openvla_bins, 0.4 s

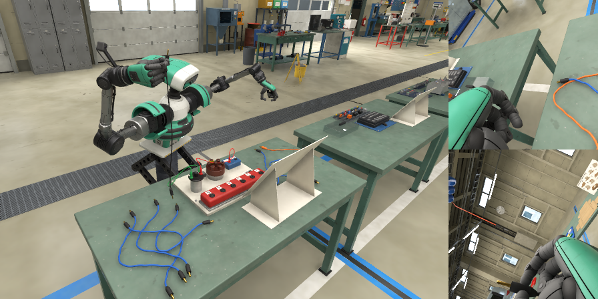R -172 -281 891, 88 -43 23, 43 45 -78, 1, tips 17 34 106, 19 56 108, 7 45 63, -10 43 56, -22 42 51. L 282 -306 1806, -4 88 47, -99 -8 8, 16, tips 18 -25 106, 17 -68 108, 6 -44 74, -10 -40 66, -21 -39 60. Base. Camera 917, 4 -88 -48

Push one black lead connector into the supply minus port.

128 128 128 128 128 128 0 128 128 128 128 128 128 128 128 128 128 128 128 128 128 128 128 128 128 128 128 128 42 128 128 128 128 128 128 128 128 128 128 128 128 128 128 128 119 160 128
